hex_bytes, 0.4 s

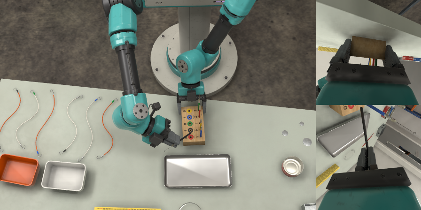R -36 1311 436, 80 53 -29, 60 -71 36, 4. L 27 1430 601, 2 78 -62, 100 0 3, 80. Camera 2260, -7 92 40, 100 7 0

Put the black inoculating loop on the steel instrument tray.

75E7348B48DD764BA8FFF80080080080080080041B
